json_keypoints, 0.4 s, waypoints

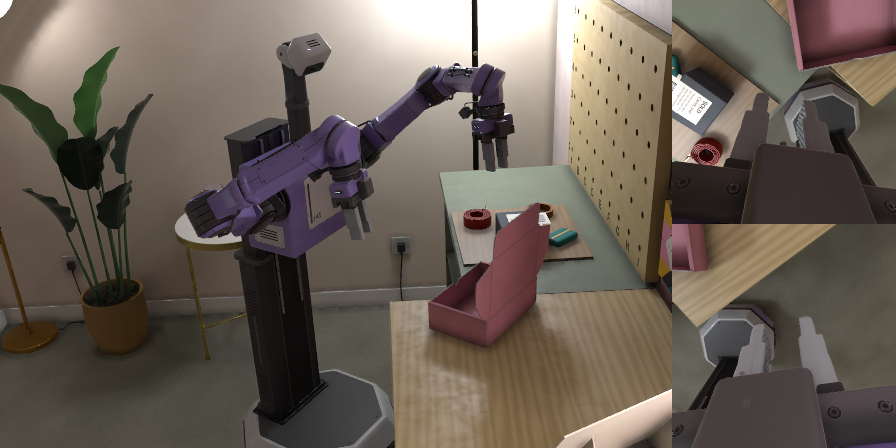R 481 -333 348, 18 2 -98, 18 -98 1, 28. L 560 149 340, 15 -7 -99, -42 -91 0, 28. Base. Camera 1384 -1532 1063, -57 71 -42, 80 60 -8
{"right": {"points": [460.2, -336.3, 465.9, 477.1, -309.7, 347.7, 485.8, -357.0, 348.1]}, "left": {"points": [542.4, 157.1, 458.3, 549.7, 127.4, 339.8, 570.0, 170.9, 339.9]}, "base": [0.0, 0.0, 0.000]}

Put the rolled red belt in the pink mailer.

{"right": {"points": [458.4, -337.6, 467.2, 475.6, -311.0, 349.0, 484.3, -358.2, 349.3]}, "left": {"points": [541.3, 156.4, 458.4, 548.8, 126.9, 339.9, 569.2, 170.4, 340.0]}, "base": [24.1, 1.8, 0.155]}
